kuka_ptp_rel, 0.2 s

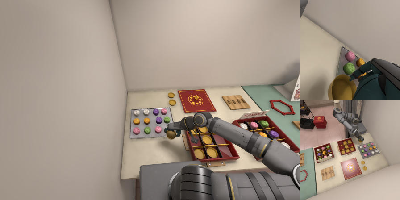R joints 106 66 89 143 -46 40 -49, 324 6 105, 1 2 -100, 41 91 3, 34, tips 13 8 105, 13 73 105, 5 37 56. Torso joints 580. Base. Head -5 48. Camera 18 152 731, 67 -5 -74, -8 -100 0

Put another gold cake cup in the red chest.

PTP_REL {A1 7.80, A2 2.05, A3 -0.69, A4 -2.28, A5 0.28, A6 2.81, A7 -3.19}
GRIP(19.3)
SET_thumb({thumb_x 0.0, thumb_y 1.9, thumb_z 0.0})
SET_index({index_x -0.1, index_y -2.1, index_z 0.0})
